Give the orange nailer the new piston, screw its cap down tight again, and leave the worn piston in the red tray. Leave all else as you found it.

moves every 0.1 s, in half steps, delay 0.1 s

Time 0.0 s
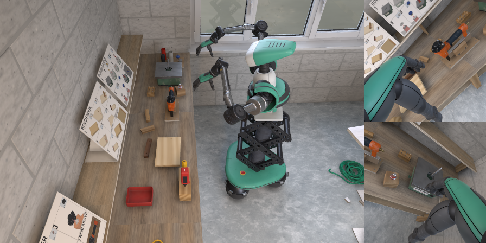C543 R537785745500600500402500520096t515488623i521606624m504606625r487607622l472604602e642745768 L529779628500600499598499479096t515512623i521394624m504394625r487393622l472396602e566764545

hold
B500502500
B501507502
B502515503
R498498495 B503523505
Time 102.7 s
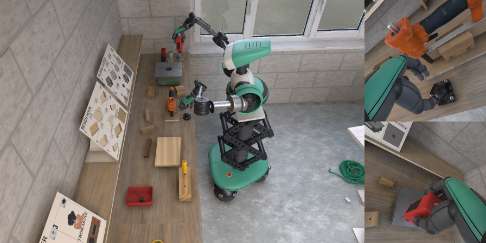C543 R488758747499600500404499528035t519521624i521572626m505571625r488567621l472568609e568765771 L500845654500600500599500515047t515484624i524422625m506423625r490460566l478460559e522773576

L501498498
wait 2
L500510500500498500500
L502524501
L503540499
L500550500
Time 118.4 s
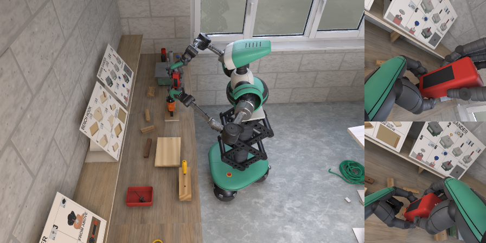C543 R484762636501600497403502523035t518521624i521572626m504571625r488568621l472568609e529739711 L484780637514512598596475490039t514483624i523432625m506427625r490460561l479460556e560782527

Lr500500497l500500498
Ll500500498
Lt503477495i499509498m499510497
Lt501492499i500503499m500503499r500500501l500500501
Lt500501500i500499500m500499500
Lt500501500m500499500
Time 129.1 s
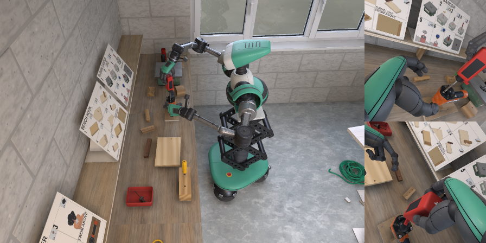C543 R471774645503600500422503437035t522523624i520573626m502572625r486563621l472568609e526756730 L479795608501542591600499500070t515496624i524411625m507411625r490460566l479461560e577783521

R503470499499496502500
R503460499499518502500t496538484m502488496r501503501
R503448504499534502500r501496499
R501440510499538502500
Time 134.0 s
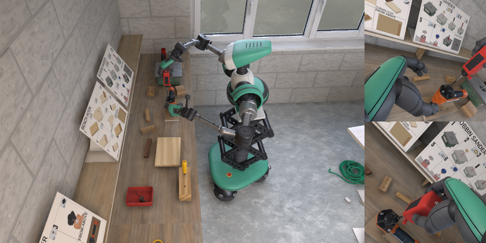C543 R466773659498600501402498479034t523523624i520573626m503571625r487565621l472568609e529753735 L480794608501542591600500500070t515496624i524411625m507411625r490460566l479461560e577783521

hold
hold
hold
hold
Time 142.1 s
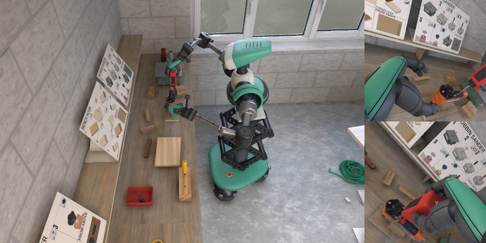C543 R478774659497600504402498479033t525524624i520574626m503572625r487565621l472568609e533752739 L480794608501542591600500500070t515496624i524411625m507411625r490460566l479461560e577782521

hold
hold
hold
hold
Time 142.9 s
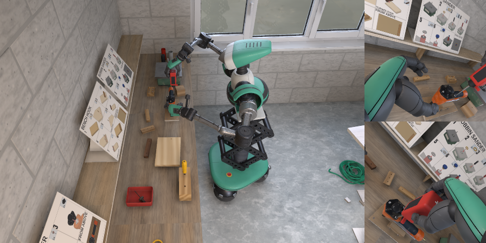C543 R478774660497600504402498479033t525524624i520574626m503572625r487565621l472568609e533752739 L480794608501542591600500500070t515496624i524411625m507411625r490460566l479461560e577782521

hold
hold
hold
hold
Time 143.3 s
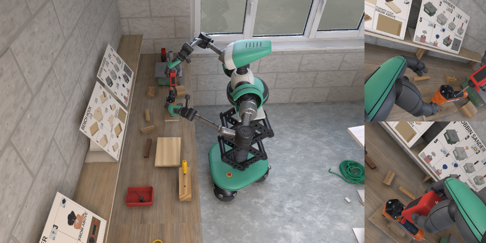C543 R478774660497600504402498479034t525524624i520574626m503572625r487565621l472568609e533752739 L480794608501542591600500500070t515496624i524411625m507411625r490460566l479461560e577782521

R498522504
Rt508539484i498477493
Rt514540485i498480494
hold
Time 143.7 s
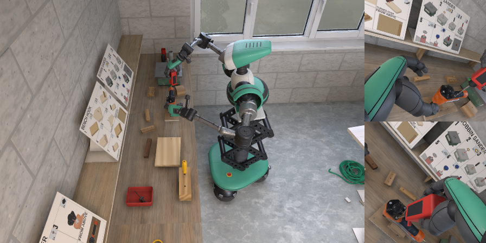C543 R478774659497600505403498477035t506522623i522570625m506576626r487568622l472568609e533752739 L480794607500542591600500500070t515496624i524411625m507411625r490460566l479461560e577782521

hold
hold
Rt516540485
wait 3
Rt517541484
hold
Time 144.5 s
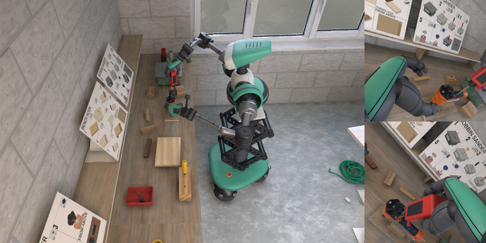C543 R478774659497600504403498477036t507522623i522570625m506576626r487568622l472568609e533752739 L480794608501542591600500500070t515496624i524411625m507411625r490460566l479461560e577782521

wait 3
R498512504502496496500t518541484 L499498493496498500500
R498502504502486496500 L502492480489498499500
R496496503502476496500 L506482464480496498500
R499490502501468498500e507504513 L509476450472496496500
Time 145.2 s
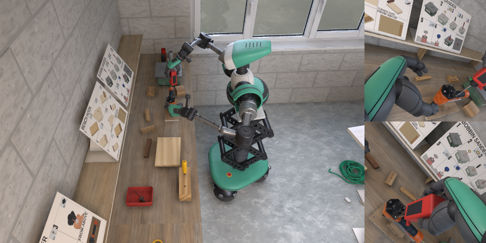C543 R478774660497600505404499472036t510522624i522570625m505575626r487567622l472568609e533753740 L480794606500545589600499500070t515496624i524411625m507411625r490460566l479461560e578782520

R500488500500464500500 L514472441468494496500
R502488501500462500500i498477493m499486496r500498499 L516470438466494495500
R501488498500462500500t507541483r500501500 L516470438465494497500
R502486501500464500500t503540483i498474492 L516470438465494497500
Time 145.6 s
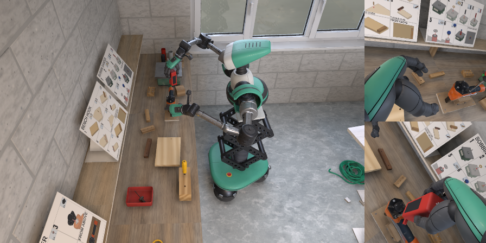C543 R477774660497600504414500449035t519523624i522573626m504574626r487563621l472568609e534755743 L482790595498562578600497505070t515496624i524411625m507411625r490460566l479461560e582779520

R503484499499472502500 L516472438466494495500
R502490501500486500500t499538484i499472491 L516472438466494495500
R500478500500508500500t498538484 L512472440466496495500
R500464500500526500500t497538484 L512472440465496497500
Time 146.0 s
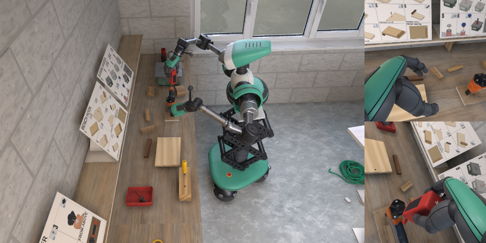C543 R477772660496600503426499433035t521524624i521574626m503574626r487563621l472568609e533757743 L485784581497579561599497510070t515496624i524411625m507411625r490460566l479461560e583777519

R501452498500530500500 L514472441465496497500
R504448493500524500500t497538484m501485495r501500500 L516474441466494495500
R514456466502522501500e498458462 L515474442466494495500
R523470437502526501500e493454446 L514474441466494495500
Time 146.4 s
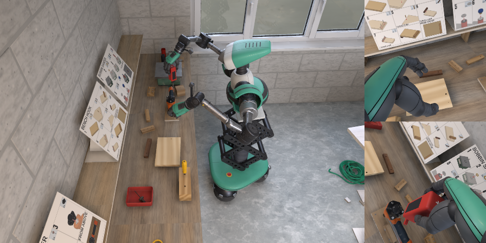C543 R478762659497600504415499448035t516524624i521574626m504575626r487565621l472568609e533750738 L488779567497592539599497515070t515496624i524411625m507411625r490460566l479461560e581775520

R535486407500532500500t499538484i499473491r501497499e488452425 L512474440466494495500
R539494394500536500500e487454411 L513476439466494495500
R540498392499536502500e491458404 L514476441465496497500
R537498402499534502500t500538484i499475492r502496499e497462405 L514476446468496496500
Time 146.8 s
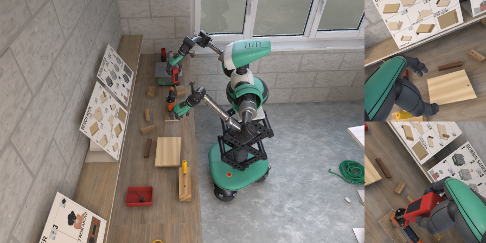C543 R483760644498600505406500465036t513523624i521573626m504575626r487566621l472568609e531743726 L490775556498598519598498519070t515496624i524411625m507411625r490460566l479461560e579775520

R529500429499524502500e502472426 L510482460474496497500
R519498456502516501500 L505488473483496498500
R508498481500508500500 L504494489
hold
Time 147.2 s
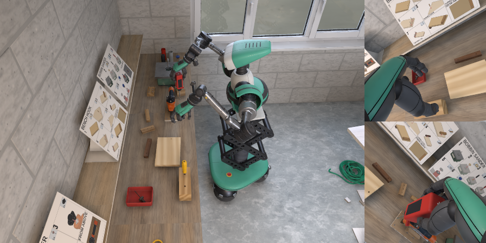C543 R489760628498600505402499483036t511523624i522572625m504575626r487566622l472568609e531737711 L492771546500600501598500522070t515496624i524411625m507411625r490460566l479461560e577773521

L500498500498500499500
L499500502
hold
B500502500
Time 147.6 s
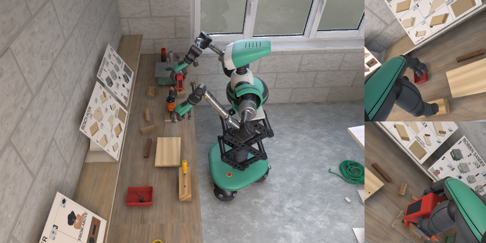C543 R489760628499600505401499484036t511522624i522572625m505575626r487566622l472568609e531736710 L492771545501600500598500522070t515496624i524411625m507411625r490460566l479461560e577773521

B500505500
B500510500
L502500496 B500516500
B500522500
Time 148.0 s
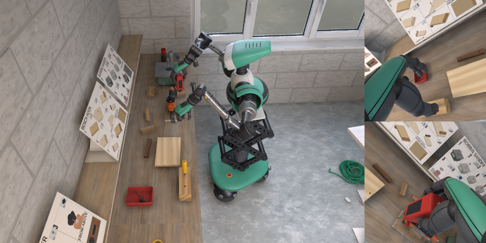C543 R489760626499600505401499484036t510522624i522571625m505575626r487567622l472568609e531736708 L492771544501600500598500522070t515496624i524411625m507411625r490460566l479461560e577773519

B500528500
B500533500
B500538500
R502498496 B499542500
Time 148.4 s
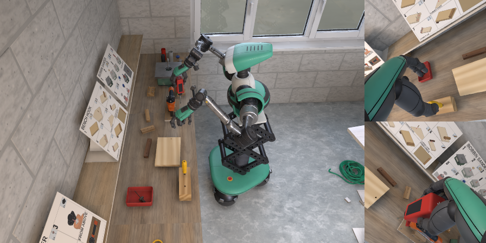C543 R490760616499600505401499484036t510522624i522571625m505575626r487567622l472568609e531736697 L492771533501600500598499522070t515496624i524411625m507411625r490460566l479461560e577773508

B499547501
B500550501
B500554500
B500557500
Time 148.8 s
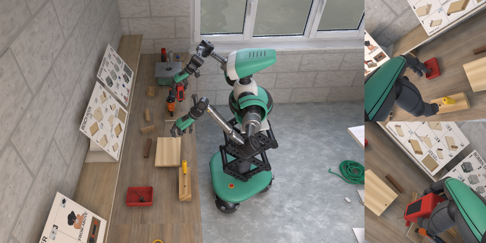C543 R491760597498600505401499484036t510522624i522571625m505575626r487567622l472568609e532736679 L494771515501600500597500522070t515496624i524411625m507411625r490460566l479461560e578773490

B499560500
B500561501
B499563500
B500564500
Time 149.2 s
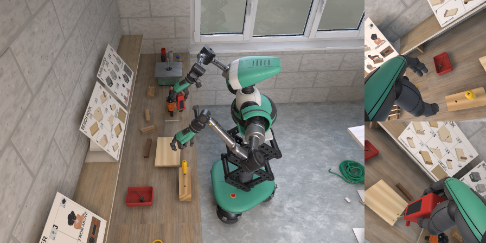C543 R492760570499600505401499484036t510522624i522571625m505575626r487567622l472568609e533736649 L494771488501600500597499522070t515496624i524411625m507411625r490460566l479461560e579773461

B499565500
B500564500
B499564500
B500562500
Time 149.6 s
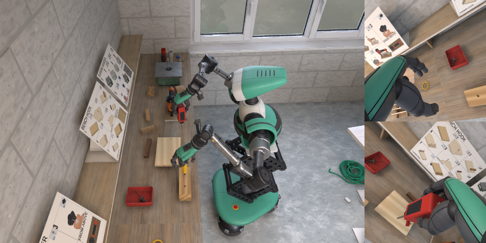C543 R492760548499600505401499484036t510522624i522571625m505575626r487567622l472568609e534736630 L495771465501600500597499522070t515496624i524411625m507411625r490460566l479461560e580773441

B499561501
B500558501
B500556500
B500552500
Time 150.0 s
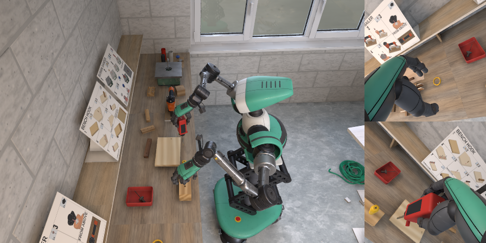C543 R494760520498600505401499483036t510522624i522571625m505575626r487567622l472568609e535736600 L497771438501600500597499522070t515496624i524411625m507411625r490460566l479461560e582773411

B499548500
B499544500
B500540500
B500535500
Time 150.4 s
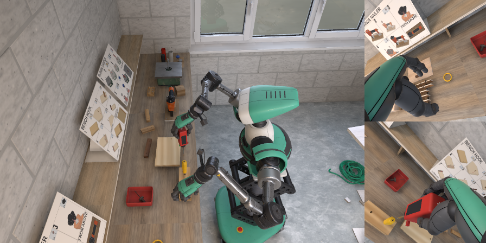C543 R494760503499600505401499483036t510522624i522571625m505575626r487567622l472568609e536736586 L497771421501600500597499522070t515496624i524411625m507411625r490460566l479461560e582773397

B500530500
B500525500
B500519500
B500513500
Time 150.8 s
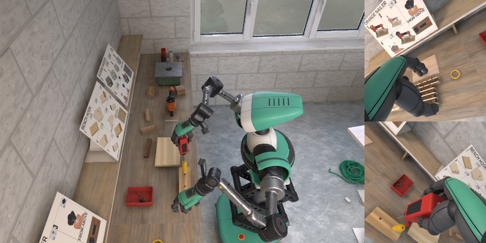C543 R495760489499600505401499483036t510522624i522571625m505575626r487567622l472568609e536736571 L498771407501600500597499522070t515496624i524411625m507411625r490460566l479461560e583773383

B500507500
hold
hold
hold
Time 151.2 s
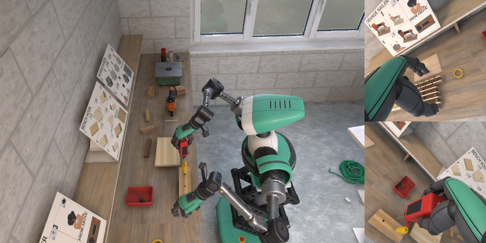C543 R495760487499600505401499483036t510522624i522571625m505575626r487567622l472568609e536736570 L498771405501600500597499522070t515496624i524411625m507411625r490460566l479461560e583773381

hold
hold
R501508498
R502524501
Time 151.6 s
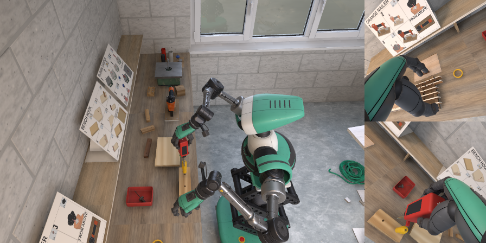C543 R495760487499600505401499483036t510522624i522571625m505575626r487567622l472568609e536736570 L498771405501600500597499522070t515496624i524411625m507411625r490460566l479461560e583773381

R501550503
R502574501
R501594498500498500500e482530515
R503602499e482534513
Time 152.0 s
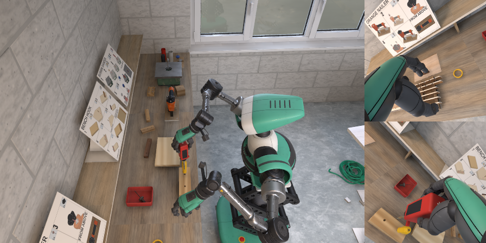C543 R495770487498600505401499484036t510522624i522571625m505575626r487567622l472568609e534740572 L498771405501600500597499522070t515496624i524411625m507411625r490460566l479461560e583773381

R503598499e483534511
R502588501e486528508
R503562499
R502538501
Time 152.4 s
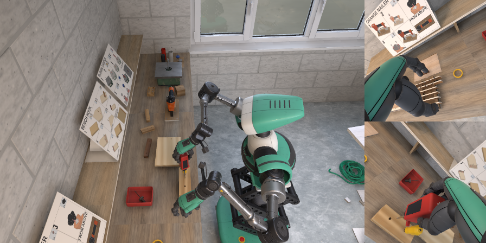C543 R495790487498600505401499483036t510522623i522571625m505575626r487567622l472568609e531746574 L498771405501600500597499522070t515496624i524411625m507411625r490460566l479461560e583773381

R503516499
hold
hold
hold
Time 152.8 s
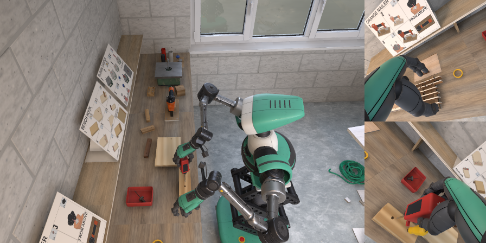C543 R495795487498600505401499483036t510522623i522571625m505575626r487567622l472568609e530748574 L498771405501600500597499522070t515496624i524411625m507411625r490460566l479461560e583773381

hold
hold
R499496502
hold
Rt504539485
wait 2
R503504499500510500500
R502512496499522502500
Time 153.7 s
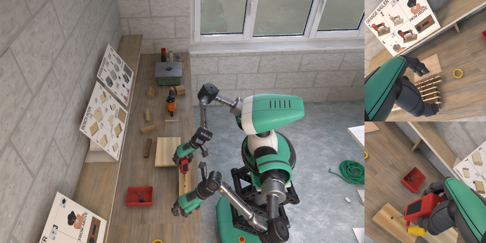C543 R495795487498600505401499483036t510522624i522571625m505575626r487567622l472568609e530748574 L498771405501600500597499522070t515496624i524411625m507411625r490460566l479461560e583773381

R503518495501532503500
R503520495501536503500
R504522493501538503500
R503520495499534502500
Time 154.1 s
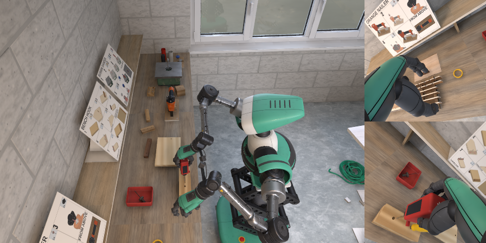C543 R495798486498600505400498502036t510522624i522571625m505575626r487567622l472568609e529748569 L498771405501600500597499522070t515496624i524411625m507411625r490460566l479461560e583773381

R502520496499522502500
R500520500e499502490
R502520501e499502497
R502520501e498504499
